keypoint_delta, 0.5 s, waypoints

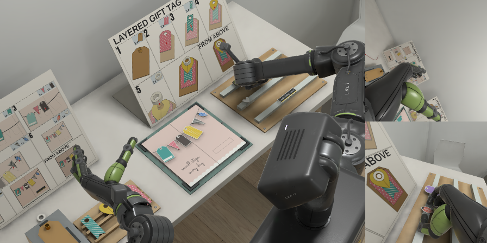R 121 1381 1361, -32 89 34, 73 0 68, 14, tips 17 27 106, 17 67 107, 7 43 74, -10 41 66, -21 39 59. L -201 933 741, 4 -5 100, 96 -27 -5, 96, tips 15 12 123, 21 -106 124, 4 -106 125, -13 -107 122, -28 -104 102. Base. Camera 1389, -4 76 65, 100 5 0

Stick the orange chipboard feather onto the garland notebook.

R501500500505501504494501495t500506501i501495500m500500500r500499499l499500499 L500500500500500499500500500
